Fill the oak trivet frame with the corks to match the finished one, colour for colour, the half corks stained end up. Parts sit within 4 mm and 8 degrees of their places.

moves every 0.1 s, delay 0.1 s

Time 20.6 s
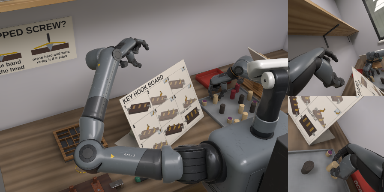C537 R593747580500600500405500532010t516527624i525564625m506543574r487540566e680703512 L499666535556572542472563428039t517491624i527417625m506456575r487460567e463687419

Rt501509498i499491497m500500497r500500497
Rt501510497r500500497
Rt501511497i499491497m500500497r500500497
Rt502510498m500500497r500500497
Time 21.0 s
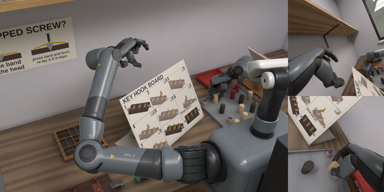C537 R593747580500600500405500532008t516529623i525563625m506544571r487540563e680703512 L499666535556572542472563428039t517491624i527417625m506456575r487460567e463687419

Ri499490497m500500497r500500497
Rm500500497r500500497
R500496500
R500491500m500500497r500501498
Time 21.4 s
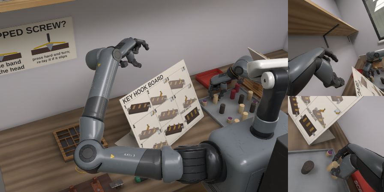C537 R593747580500600500405500531008t515529623i525563625m506544568r487540559e680703512 L499666535556572542472563428039t517491624i527417625m506456575r487460567e463687419

R500486500
R500481499
R500480500t503510497m500501498r500501499
R500484500
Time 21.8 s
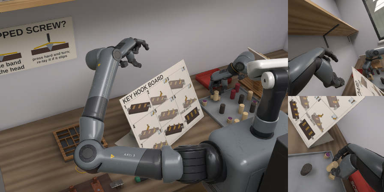C537 R593740580500600500405500531008t516529623i525563625m506544565r487541558e680700512 L499666535556572542472563428039t517491624i527417625m506456575r487460567e463687419

R500491500
R500497500500499500500r500501499
R500499500
hold
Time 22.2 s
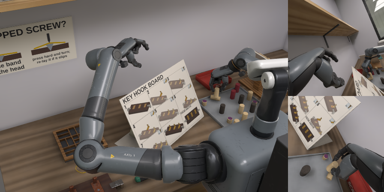C537 R593737580500600500405500531009t516529623i525563625m506545564r486543557e680700513 L499666535556572542472563428039t517491624i527417625m506456575r487460567e463687419

hold
R499491499
R497479499
R493467498499501500500
R489459496497503501500
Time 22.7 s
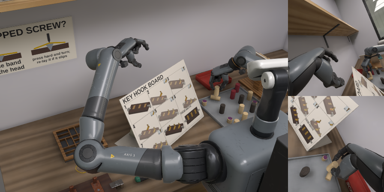C537 R592731580500600500405500531009t516529623i525563625m506545564r486543557e679697514 L499666535556572542472563428039t517491624i527417625m506456575r487460567e463687419

R483454492494505502500
R478454488492507502500
R475456485490508502500t504510498
R473458482489508502500
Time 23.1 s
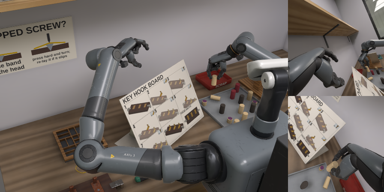C537 R584712575497599490408501539009t516529623i525563625m506545564r486543557e673692519 L499666535556572542472563428039t517491624i527417625m506456575r487460567e463687419

R470460481488509503500e480487513
R468463480488510503500e478486513
R465466481488510503500e475488513
R462468482488510503500e471490513
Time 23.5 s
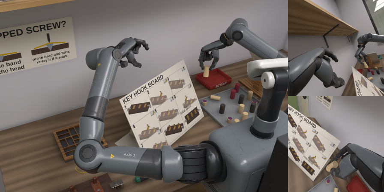C537 R570695566491596474414506551009t517529623i525563625m506545564r486543557e663687525 L499666535555572542472563428039t517491624i527417625m506456575r487460567e463687419

R459470485487510503500e469489512
R457473487487510504500
R454476489488510504500
R453478490488510503500
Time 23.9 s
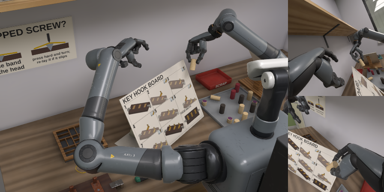C537 R555683560483590459421512560009t517529623i525563625m506545564r486543557e652683529 L499666535556572542472563428039t517491624i527417625m506456575r487460567e463687419

R452480491487510503500
R451483492487511503500
R450486491488511503500
R451489488488511504500
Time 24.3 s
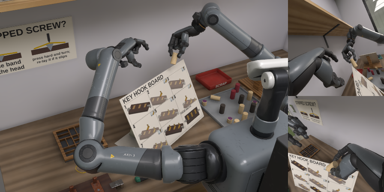C537 R530674555471578445431524569009t517529623i525563625m506545564r486543557e630677531 L499666535555572542472563428039t517491624i527417625m506456575r487460567e463687419

R457495484489510504500
R465500482491508503500
R477505484494505502500
R486507487e496501500
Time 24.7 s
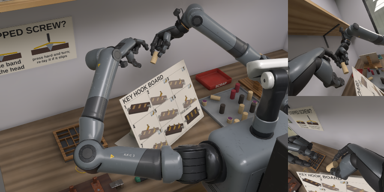C537 R513672548461568438439532573009t517529623i525563625m506545564r486543557e621678530 L499666535556572542472563428039t517491624i527417625m506456575r487460567e463687419

R494505493t501510497
R499501497500501501500
R501501500
R501500501500500500500
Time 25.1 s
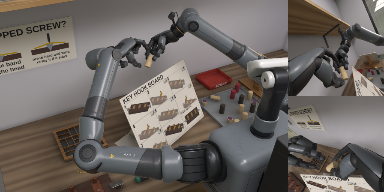C537 R510673545459567438440532573009t516529623i525563625m506545564r486543557e621678530 L499666535556572542472563428039t517491624i527417625m506456575r487460567e463687419

hold
L501501501
L505509507499499499500
R500500500 L510516512
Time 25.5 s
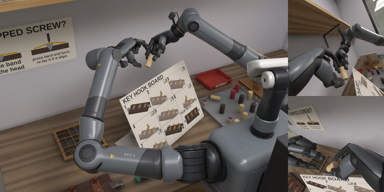C537 R510673545459567437440532573009t516529623i525563625m506545564r486543557e621678530 L499667536556572542473563428039t517491624i527417625m506456575r487460567e463688420

L512518513500499499500
L511515511500499499500t500498500i500503500
L507509506t500496500i500505500
L504504502
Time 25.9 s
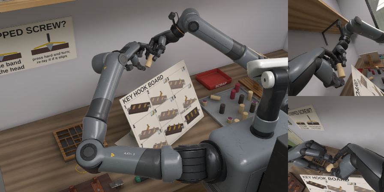C537 R510673545459567437440532573009t516529623i525563625m506545564r486543557e621678530 L503673541556571542475563427038t517491624i527417625m506456575r487460567e464690422

Lt500497500i500505500
Lt500498500i500505500
Lt500498500i500500499
Rt502507499i499492498 Lt500497500i500499500
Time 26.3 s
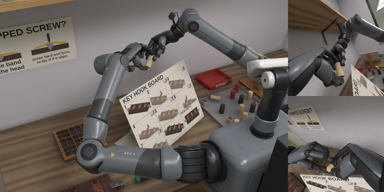C537 R510673545460567437440532573009t516529623i525563625m506545564r486543557e621678530 L504674541556571542475563427031t517487624i526423625m506456575r487460567e464690423

R500498499t501502500i500497500 L500499499t500496500
R499498499t500499500i500501500 L499498499t500496500
R499497499i500501500 L498497498t500500499i500501500
R500496501t500499500i500502500 L497496498t500496499i500505499m500500499r500500499e499495497
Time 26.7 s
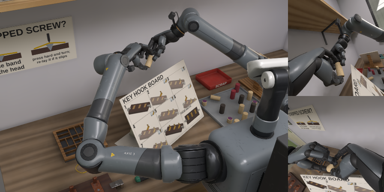C537 R510673545459567437440532573011t516527623i525564625m506545564r486543557e621677530 L504674541556571542475563427029t517484624i526421625m506456575r487460567e464690422

R506493506500501499500t500498500i500502500 L493494495500499500500t500492499i499509499m500500497r500500497
R513492511501502498500t500496500i500504500 L487492492499498500500t500490499i499510499
R524494516503506495500m500499503r500499502 L480494488495495500500t501490499m500500497r500500497
R534498518504510492500i500503500m500500506r500498506 L475498487492491500500t502489499i499511499m500500497r500500497
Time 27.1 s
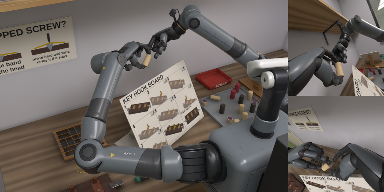C537 R512671548460568438442533574014t516525623i525567625m506545564r486543557e621676530 L500672539556571543476563426027t516483623i526423625m506456573r487460564e463688420

R542503517505512490500t501499500m500500506r500497507 L472506486491488501500m500500497r500500497
R546508514505513489500t501499500m500500506r500499506 L471514486490487501500m500500497r500500497
R548512511505514489500m500500505r500500504 L470521487489487501500m500500497r500500497
R549515510505514489500 L470525488489487501500e502484476
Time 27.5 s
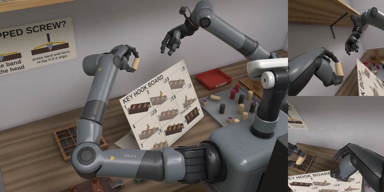C537 R532673556460578452463534587018t517523623i526570625m506544572r487540564e637674531 L487675532547578541491551414027t516483623i526423625m506456568r487460560e463680407

R549518510505514488500m500500502r500500502e538497495 L470527489490487500500m500500497r500499498e503484479
R548520509505514488500 L471527489490487500500
R546522510506514488500 L471527489489487501500
R544524512505513488500 L471527490489487501500m500499498r500499499
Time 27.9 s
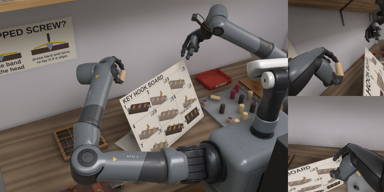C537 R553681561465588468489530595018t517523623i526570625m506544575r487540567e653674528 L473687527540584537508536407027t516483623i526423625m506456565r487459558e464675399

R542526515505513489500 L472526490489487501500
R541529517505514489500 L472526491489487501500
R538531518505514488500 L473525491490487501500
R535533520505513488500 L473525491490487501500
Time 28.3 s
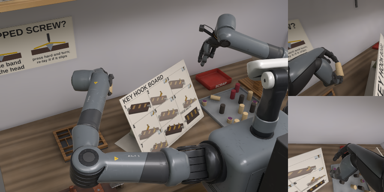C537 R572693568474595481513523597018t517523623i526570625m506544575r487540567e663676525 L461699522532590529527521406027t516483623i526423625m506455564r487458557e465673397

R532535521505513489500 L473526491489487501500
R530537521505513490500 L473527492489486501500
R528540520505512490500e507507497 L474530492490487501500
R525542519505511490500 L476534493490488501500
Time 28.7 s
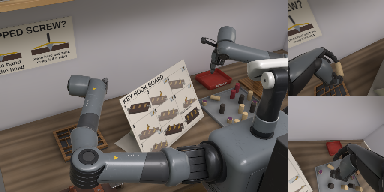C537 R586709578487599492535512593018t517523623i526570625m506544575r487540567e667679523 L449711518527594521545507411027t516483623i526423625m506455563r487458557e464675398

R523544516505511491500 L479539493491488501500
R520546512504509493500 L483542495492490501500
R515544507502506495500 L488541496495494500500
R510539504501503497500 L493535498e499509503
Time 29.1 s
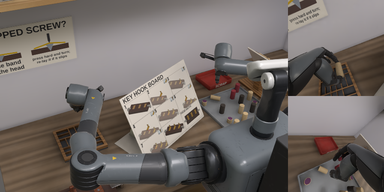C537 R595726584498600499547502588018t517523623i526570625m506544575r487540567e667684523 L441726515523596513558497418027t516483623i526423625m506455563r487458557e463679400

R506531502501501499500 L496527499e499507502
R503521500 L499519500t503489499i499511498r500499499e500505501
R501511500 L500510499500499501500
hold
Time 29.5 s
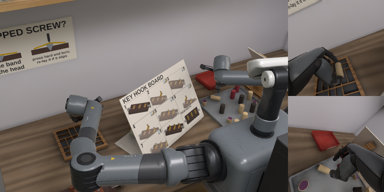C537 R598740585500600500550500587018t517523623i526570625m506544575r487540567e668688522 L439738515524596512559496419027t516483624i526423625m506455563r486457557e463683401

L500499500500500500500
hold
hold
R500511500 L501511498499500500500
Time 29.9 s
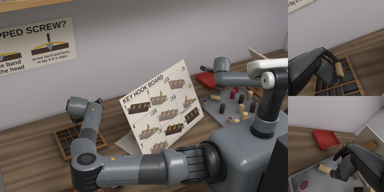C537 R598741585500600500550500587018t517523623i526570625m506544575r487540567e668689522 L438739515523597512560496420028t517483624i526424625m506455563r486457556e463683401

R501522499500501500500 L502522497
R500525499 L501525497499499499500
R500521500500501500500 L500519499
R500516500 L500513499
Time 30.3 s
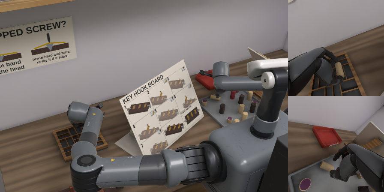C537 R598748585500600500551500586018t517523623i526570625m506544575r487540567e667692522 L439746514524597511560494420028t517483624i526424625m506455563r486457556e463685401

R500511500t500502501i500496500 L500508500t501492499i499508499
R501506500t500504501i499494500 L501505500t501497500i500503500
R501503500t500505500i499494500 L501503500t500501500i500499500
Rt500506500i499494500 Lt500501500i500499500
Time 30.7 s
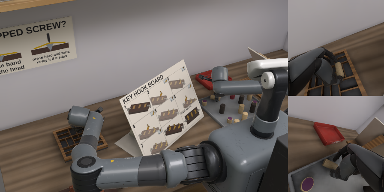C537 R598754585500600500551500586013t517525624i525565625m506544575r487540567e667694522 L439751513524597511560494420029t517484624i526423625m506455563r486457556e463687402

R500500500t500506500i499494500 Lt500502500i500498500
Rt501503499i500496499 L500497500t500502500i500498500
Rt501506498i499493497m500500498r500500498 L500493500t500506500i500495500m500501502r500501502
Rt501510497i499489496m500500497r500500497 L500488500m500501505r500501505
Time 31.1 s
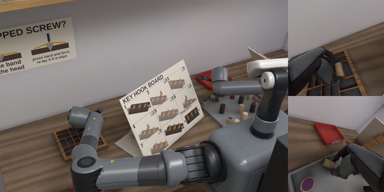C537 R598754585500600500551500586010t516527624i525563626m506544575r487540567e667694522 L439750513524597511560494420032t517486624i527420625m506455564r486457556e463687401

R500499500t501511497m500500497r500500497 L500485500m500500506r500501505
R500494500t502512497i499489496m500500497r500500497 L500482500m500500506r500501505
R500487500m500500497r500500497e501491501 L500482500m500500506r500501505
R500481500m500500497r500500497 L500483499r500501504
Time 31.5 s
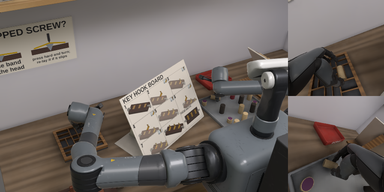C537 R598752585500600500551500586008t515528623i525562625m506544570r487540563e667693522 L439743514524597511560494420039t517491624i527417625m506456571r487459563e463684401

R500478499m500500497r500500497 L500485499m500500503r500501503
R500480499 L500488500
R500486500i499489497m500500497r500501497 L500492500
R500492501
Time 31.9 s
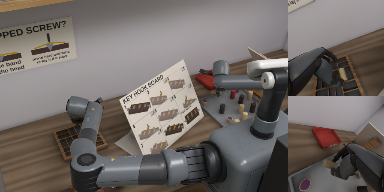C537 R598744585500600500551500586008t515528623i525562625m506544567r487540559e668690522 L439738513524597511560494420039t517491624i527417625m506456575r487460566e463682400

hold
R500500500m500501498r500501499
L500500500
hold
hold
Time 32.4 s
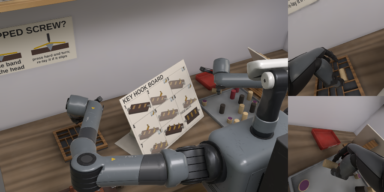C537 R598743585500600500551500586009t515528623i525562625m506545564r487542557e668689523 L439737513524596511560494420039t517491624i527417625m506456575r487460566e463682400

hold
R500501500
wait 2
Rt504511498r500501500
hold
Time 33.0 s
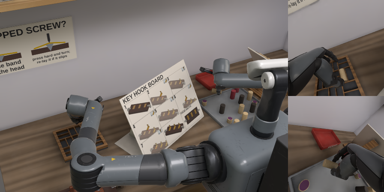C537 R598743585500600500551500586009t515528623i525562625m506545564r487542557e668689523 L439737513524596511560494420039t517491624i527417625m506456575r487460566e463682400

R500495499 L500495500
R500486499 L501487500
R498474499500500501500 L503477500
R496464499499500502500 L505467501
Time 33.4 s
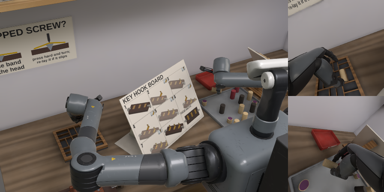C537 R598739585500600500551500586009t517528624i525562625m506545564r486543557e668688523 L439734513524596511560494420039t517491624i527417625m506456575r487460566e463680400

R493457498497499504500e499482502 L509460501503500500500
R489453497495498507500 L514457501507500499500e503482491
R485452496493497510500 L518457502510500498500e505478487
R482453495492497512500 L522458503511501497500e506480485
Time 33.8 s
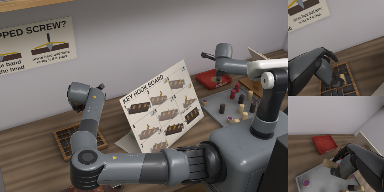C537 R594720584492600495549509587009t517528624i525562625m506545564r486543557e667680523 L444716514525595518560499420039t517491624i527417625m506456575r487460566e465673396

R480457494491497514500 L526461504512501497500
R477459494491497515500 L528463505513500497500
R476463494491497515500 L530466505514500497500
R477467493491496515500 L532468505515500497500
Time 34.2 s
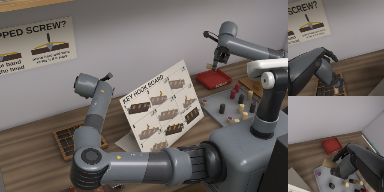C537 R584701581472594481541530586009t517528624i525562625m506545564r486543557e663676525 L456699517528589535560512421039t517491624i527417625m506456575r487460566e468666390

R476470493491496515500 L533469506516500497500
R476472493490497515500 L534470508516500496500
R474475493490497515500 L535473508516500496500
R474477492491496515500 L535475509517500496500
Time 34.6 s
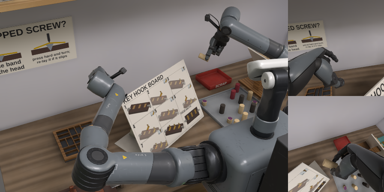C537 R574689577456584468529547583009t517528624i525562625m506545564r486543557e659675526 L468687520531579553561526425039t517491624i527417625m506456575r487460566e471661386

R474478491491496515500 L536477509517501496500
R474479491491497515500 L537478509517501496500
R473481491491497515500 L537480511516501496500
R472483491491497515500 L537481512517501496500
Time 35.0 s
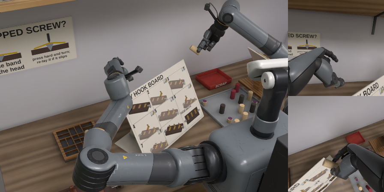C537 R561678573440564453510565575009t517528624i525562625m506545564r486543557e651676529 L486675525535560572562542434039t517491624i527417625m506456575r487460566e469665387

R471485490490497514500 L535482513517500496500e483547526
R471486489490496515500 L535483514517500496500e485553535
R470487488491496515500 L536484516517500497500e491558544
R470490487491497515500e489509502 L536487518517500497500e499558551
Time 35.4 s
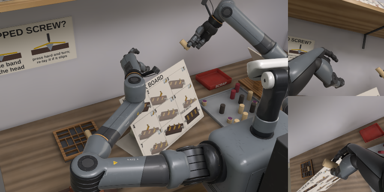C537 R549671568432545442493575566009t517528624i525562625m506545564r486543557e647678530 L500668531538542583564553444039t517491624i527417625m506456575r487460566e464681397

R470491486491497514500 L534490520516500497500e506552551
R472494484492497513500 L530493520514500497500e512545547
R476497485495498509500 L524497519510500498500e513532539
R481499487498500504500 L516498516505500499500
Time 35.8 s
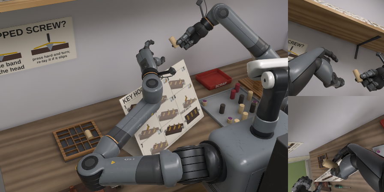C537 R535666560428521434473579554009t517528624i525562625m506545564r486543557e641683531 L516663541539519590567562458039t517491624i527417625m506456575r487460566e467706422

R488500491499500502500 L509500510
R495500495 L503500504
hold
hold
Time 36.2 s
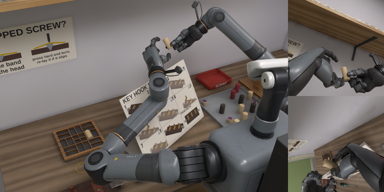C537 R531666557428518433471579553009t517528624i525562625m506545564r486543557e639684531 L519663545539516591567563460039t517491624i527417625m506456575r487460566e468707427

hold
hold
hold
L500500499
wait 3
L505501511500500501500
L510503522500501501500
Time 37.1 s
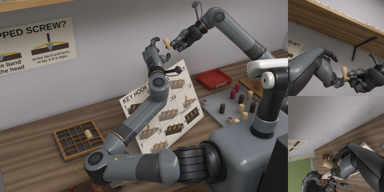C537 R531666557428518433471579553009t517528624i525562625m506545564r486543557e639684531 L519663545539516591567563460039t517491624i527417625m506456575r487460566e469708428

L512505525500501501500
Rt501511497i499488496 L509504520t500499500i500502500
L506502511t500497500i500504500
L503500505i500504500e501498505
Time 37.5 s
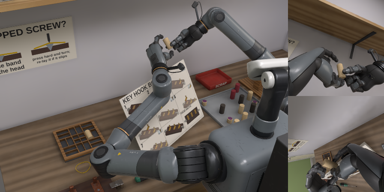C537 R531666558428518433471579553009t516528624i525562625m506545564r486543557e639684531 L524664554540517590566564459039t517491624i527417625m506456575r487460566e472710436

Lt500497500i500505500
Lt500497500i499505500
Lt500497500i500505500
Lt500497500i499506500
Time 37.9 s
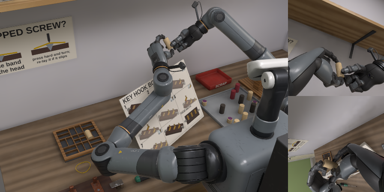C537 R531666557428518433471579553009t515529624i525562625m506545564r486543557e639684531 L524665555540517590566564459031t517487624i526423625m506456575r487460566e473709437

Rt504510498 Lt500501500i500501500
Rt503508498i499491497 Lt500497500i499505499
R500500499t501503499i500497499 L500500499t500492499i499508498m500500497r500500498
Rt499500500i500501500 L499500498t501489499i499512498r500500497
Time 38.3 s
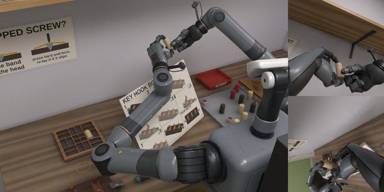C537 R531666557428518433471579553010t515528624i525562625m506545564r486543557e640684531 L524664555540517590566564459029t517487624i526426625m506456574r487460566e473709437

R500499500t500499500i500501500 L499500497m500500497r500500497
R502499501t500498500i500502500 L498499496t501489499i499512498m500500497r500500497
R508499505501500499500t500498500i500503500 L493499490m500500497r500500497
R515499509502500498500t501495500i501507500m500500502r500499501 L487500484498500501500m500500497r500500497
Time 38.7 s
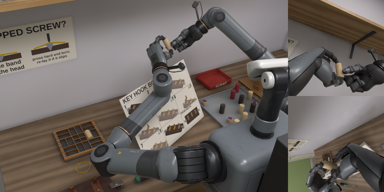C537 R532666558428518434471579554013t515526624i525565625m506545564r486543557e640683531 L523664553540517590566564459029t516486624i526426625m506456570r487460562e471709434

R523500510505500495500t501496500m500499505r500499505 L477501477493499503500e482477466
R528503509508500491500m500498507r500497507 L468504473488499504500t502489499m500500497r500499497e478461453
R530505506510500488500t501499500m500499507r500498507 L461508472484498506500e481451445
R530508504511500487500t501500500m500500506 L457511474482498506500m500500497r500499498e489445443
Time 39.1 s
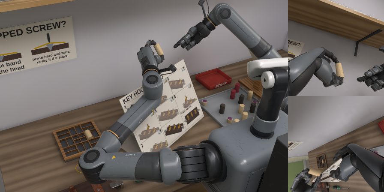C537 R542667562430531436478577560018t516522624i526571625m506543570r487540563e644681530 L512666544537530588563561452029t516486624i526426625m506456567r487459559e465700422

R530511503511500487500r500500503 L455514476482498506500e497443443
R530513502511500487500 L455516478482498506500m500499498r500499499e506443449
R529515501512500487500 L454518479482498506500
R528514500512500487500 L453517480483498506500
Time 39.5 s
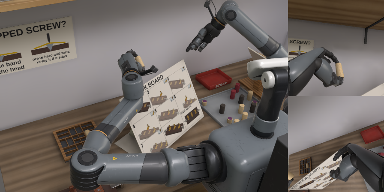C537 R555673564438554443493568573019t517522624i526571625m506544574r487540566e652678529 L492673533531555577560552439029t516486624i526426625m506455564r487458557e464677398

R527516499511500487500 L454519480483497506500
R526518498511500487500 L454520481482497506500
R526520498511500486500 L454523483482498506500
R526520498511500487500 L456525484482498506500
